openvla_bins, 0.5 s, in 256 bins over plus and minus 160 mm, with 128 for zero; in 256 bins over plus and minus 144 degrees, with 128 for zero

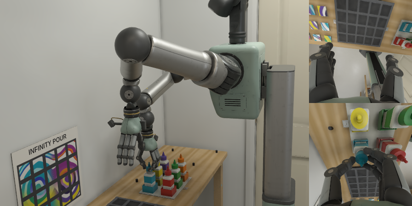R -28 300 1651, 5 98 19, 91 4 -40, 27, tips 0 -21 144, 23 16 145, 0 24 147, -23 14 145. L -77 192 1309, 4 98 20, 37 -20 91, 126, tips 0 76 145, 23 -74 147, 0 -74 147, -23 -74 147. Base. Camera 1575, -4 -98 -20

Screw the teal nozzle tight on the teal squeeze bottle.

129 128 129 130 181 139 25 128 128 128 128 128 128 128 127 127 128 128 128 128 128 128 128 128 128 255 128 128 128 128 128 128 128 128 128 128 128 128 128 128 128
